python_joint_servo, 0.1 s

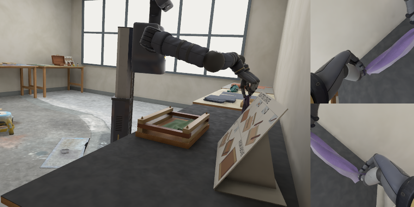R joints 72 28 -77 97 39 -90 80, 603 -100 1001, -1 0 -100, 96 -27 -1, 0, tips 15 37 123, 17 53 124, 7 45 63, -10 43 56, -22 41 51. L joints 78 28 -81 72 69 -55 17, 686 103 1002, -1 0 -100, -87 49 1, 0, tips 16 -41 123, 16 -55 125, 7 -45 62, -11 -43 56, -22 -42 51. Torso joints 760. Base. Camera 198 -1388 1160, -8 98 -19, 99 9 8
right.servo_j([1.261, 0.487, -1.351, 1.686, 0.681, -1.565, 1.396])
right.gripper.move(0.000)
right.move_thumb(0.015, 0.037, 0.123)
right.move_index(0.017, 0.053, 0.124)
right.move_middle(0.007, 0.045, 0.063)
right.move_ring(-0.010, 0.043, 0.056)
right.move_little(-0.022, 0.041, 0.051)
left.servo_j([1.365, 0.494, -1.414, 1.260, 1.208, -0.953, 0.299])
left.gripper.move(0.000)
left.move_thumb(0.016, -0.041, 0.123)
left.move_index(0.016, -0.055, 0.125)
left.move_middle(0.007, -0.045, 0.062)
left.move_ring(-0.011, -0.043, 0.056)
left.move_little(-0.022, -0.042, 0.051)
torso.move(0.760)
base.move(0.000, 0.000, 0.000)

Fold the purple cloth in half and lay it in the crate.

right.move_thumb(0.017, 0.053, 0.117)
right.move_index(0.019, 0.040, 0.119)
right.move_ring(-0.010, 0.043, 0.055)
right.move_little(-0.021, 0.041, 0.051)
left.move_thumb(0.017, -0.053, 0.117)
left.move_index(0.019, -0.038, 0.118)
left.move_middle(0.007, -0.045, 0.063)
left.move_ring(-0.011, -0.044, 0.055)
